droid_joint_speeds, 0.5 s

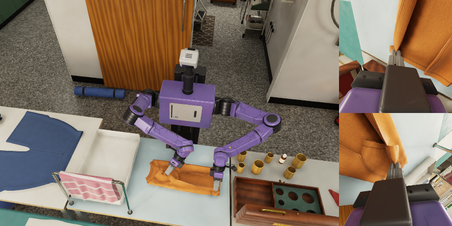R joints 117 9 62 106 -55 -106 57, 458 -58 872, 32 -43 -84, 84 -28 47, 4. L joints 119 60 50 127 -97 -69 2, 502 224 842, 49 0 -87, -87 3 -49, 2. Torso joints 657. Base. Camera 1224 47 2215, -67 -9 -73, -14 99 1

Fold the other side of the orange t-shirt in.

[-0.07, 0.13, -0.06, 0.33, -0.52, 0.28, 0.45, 0.96, -0.10, 0.10, -0.06, 0.15, -0.49, 0.05, 0.25, 0.97, 0.000, 0.000, 0.000, 0.000]
